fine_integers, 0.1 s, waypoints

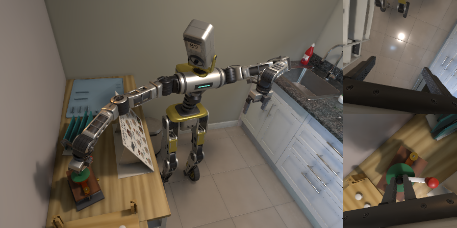R 342 -733 186, -19 -23 -95, -83 55 3, 16. L 366 171 343, 0 0 -100, 0 100 0, 110. Base. Camera 1002 -626 1047, -68 33 -66, 37 92 8
34200,-73315,18619,13556,-25106,1628,1598,36622,17081,34262,-14,31407,4,11000,0,0,0

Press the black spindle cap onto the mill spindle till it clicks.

34148,-73261,18878,13549,-25101,1640,37,36553,17166,34279,-12,31401,-6,11000,-2,3,0
